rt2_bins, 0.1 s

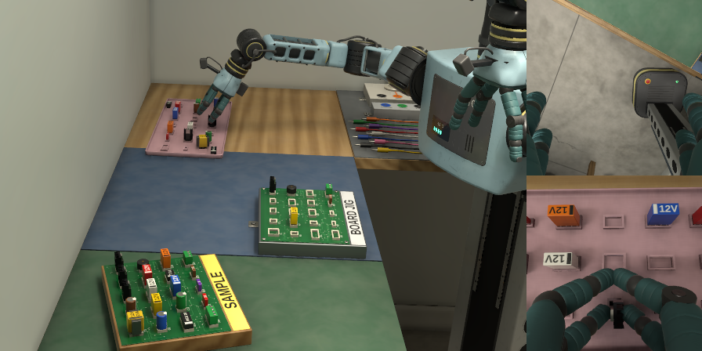R 420 -630 43, 45 -23 -87, -46 -89 -1, 0, tips 19 -6 130, 19 5 130, -19 14 131, -19 -11 131. L 402 401 355, 0 0 -100, 0 -100 0, 112, tips 19 66 131, 19 -66 131, -19 -66 131, -19 66 131. Base. Camera 1200 1217 755, -42 -81 -40, -90 44 5

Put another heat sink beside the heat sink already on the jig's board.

0 128 128 132 128 128 128 255 128 124 130 128 134 131 128 134 131 128 122 131 128 128 128 128 128 128 0 128 128 128 128 128 128 128 128 128 128 128 128 128 128 128
